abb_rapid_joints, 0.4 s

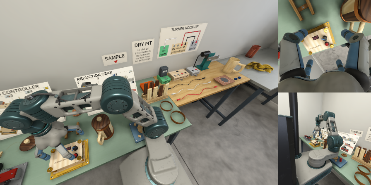R joints 9 -89 26 76 -1 78 -123, 303 402 171, 0 1 -100, -92 -40 0, 137, tips 0 -79 158, 77 0 159, 0 77 158, -77 0 159. Torso joints 575. Base. Camera 15 133 699, 65 -26 -71, -37 -93 0
MoveAbsJ [9.4,-88.8,25.9,76.0,-0.9,77.9,-123.4], vmax, fine, tool0;
g_MoveTo 137.0;
Set_thumb [0.0,-79.0,158.2];
Set_index [77.3,0.0,158.6];
Set_middle [0.0,76.9,158.5];
Set_ring [-77.0,0.0,158.5];
Set_torso [574.7];
Set_base [0.0,0.0,0.0];

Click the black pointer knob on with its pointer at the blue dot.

MoveAbsJ [5.2,-87.2,23.9,72.5,-1.7,83.5,-119.9], vmax, fine, tool0;
g_MoveTo 160.4;
Set_thumb [0.0,-93.3,157.0];
Set_index [93.5,0.0,157.7];
Set_middle [0.0,93.4,157.5];
Set_ring [-93.2,0.0,157.4];
Set_base [0.2,0.0,0.0];
